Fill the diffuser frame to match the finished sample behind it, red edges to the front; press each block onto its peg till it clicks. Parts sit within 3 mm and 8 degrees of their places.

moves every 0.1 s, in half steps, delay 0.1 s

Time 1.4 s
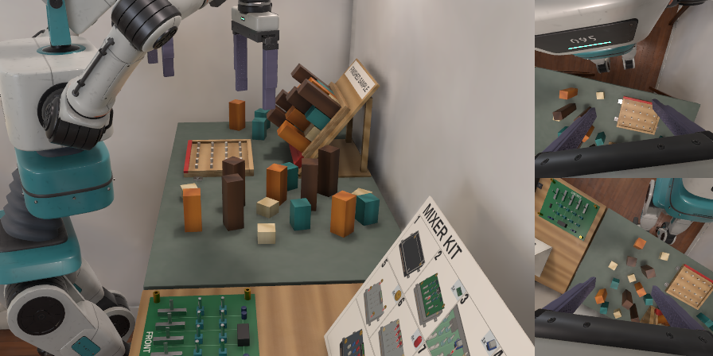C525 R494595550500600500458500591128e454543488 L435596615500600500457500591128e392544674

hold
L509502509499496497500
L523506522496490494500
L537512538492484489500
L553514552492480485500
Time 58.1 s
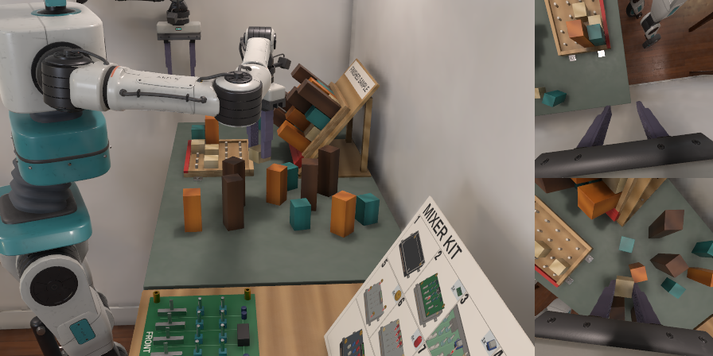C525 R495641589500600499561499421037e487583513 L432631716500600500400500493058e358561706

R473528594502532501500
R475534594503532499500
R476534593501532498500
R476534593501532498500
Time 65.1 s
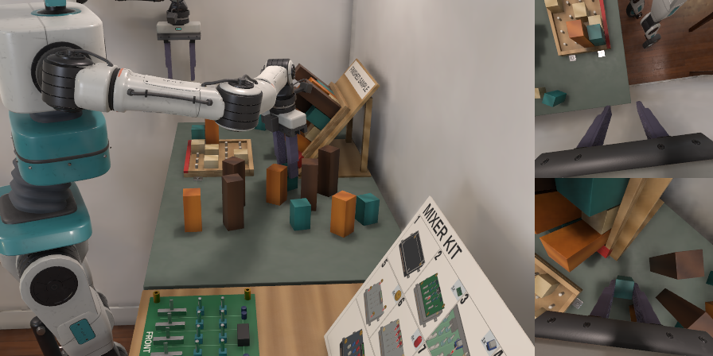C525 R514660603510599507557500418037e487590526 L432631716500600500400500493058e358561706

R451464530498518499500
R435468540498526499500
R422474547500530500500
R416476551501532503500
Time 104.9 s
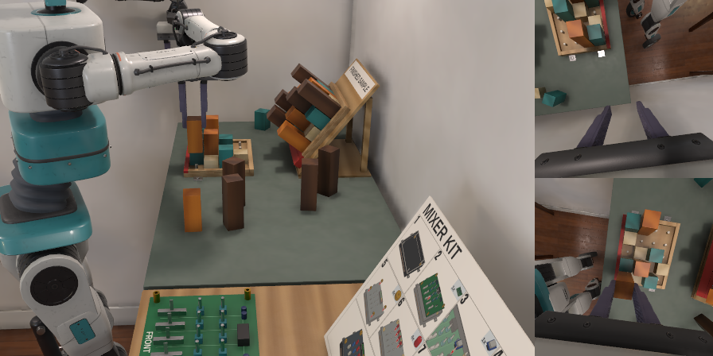C525 R453640626500600499600500507037e480575556 L432631716500600500400500493058e358561706

R499536502
R500530500
R500534500
R500524500500502500500
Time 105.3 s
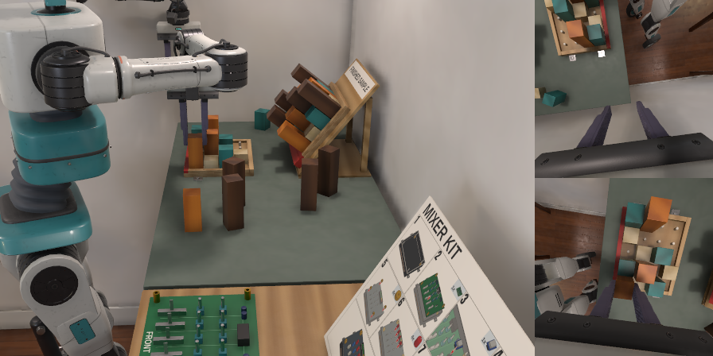C525 R453650626500600500600500507037e480581556 L432631716500600500400500493058e358561706

R500522500
R500510500
R500500500
R500498500
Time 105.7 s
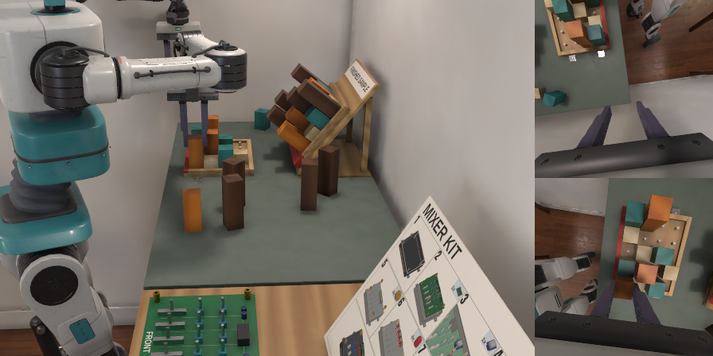C525 R453650626500600500600500507037e480581556 L432632716500600500400500493058e358561706

hold
hold
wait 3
R500498500500500500521
hold
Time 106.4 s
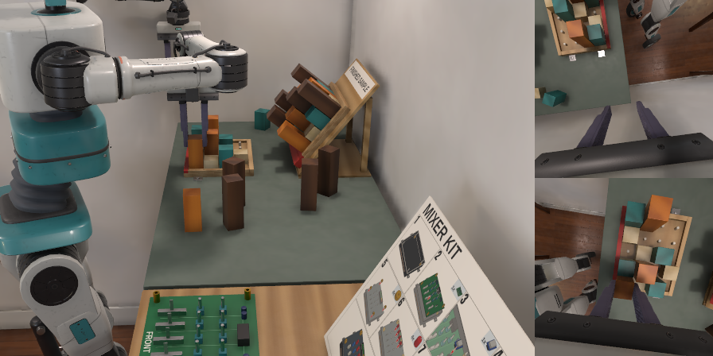C525 R453650626500600500600500507037e480581556 L432631716500600500400500493058e358561706

hold
hold
hold
hold
R500500500
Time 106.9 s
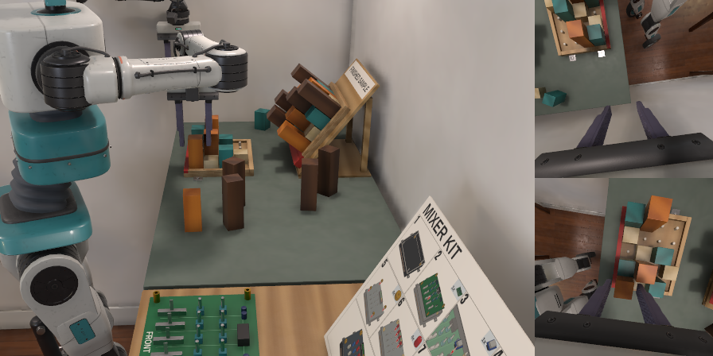C525 R453650626500600500600500507058e480580556 L432631716500600500400500493058e358561706

hold
R500488500
R500466500
R513450495500504500500
R539442488500512500500
